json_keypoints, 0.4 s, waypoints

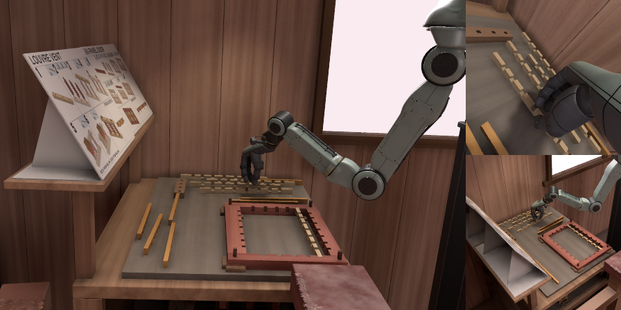R 565 -320 82, 1 1 -100, 43 -90 0, 16, tips 19 38 149, 31 74 150, 8 74 150, -13 48 79. Base. Camera 764 1267 592, -8 -96 -26, -100 7 5
{"arm": {"points": [563.4, -321.4, 201.9, 557.1, -303.9, 81.9, 572.9, -336.7, 81.8], "thumb": [19.2, 38.4, 148.6], "index": [30.9, 73.8, 149.9], "middle": [8.1, 73.8, 149.9], "ring": [-13.4, 48.4, 79.5]}, "base": [0.0, 0.0, 0.000]}

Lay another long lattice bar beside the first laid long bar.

{"arm": {"points": [611.7, -426.3, 194.9, 612.2, -408.8, 74.8, 613.4, -445.0, 75.0], "thumb": [19.3, 38.3, 148.6], "index": [30.8, 73.7, 149.9], "middle": [8.0, 73.1, 149.9], "ring": [-13.4, 48.7, 79.3]}, "base": [0.1, 0.0, 0.000]}
